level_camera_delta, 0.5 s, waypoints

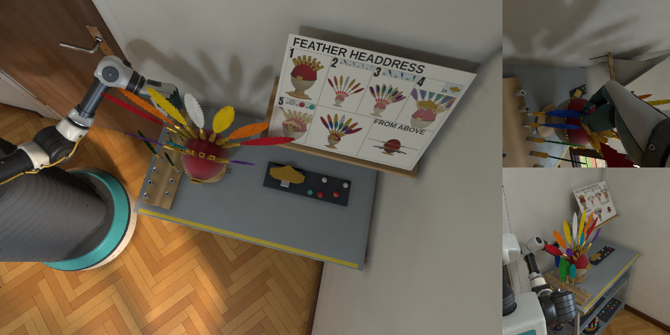R -230 940 459, 30 81 -51, 93 -14 33, 0, tips 15 38 124, 17 51 125, 7 45 62, -10 42 56, -22 42 51. Base. Camera 1171, 1 96 28, 100 -1 0

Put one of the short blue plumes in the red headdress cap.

R500452500499500501501t502512496i501490497m500500500r499501499l500500500 B500500500
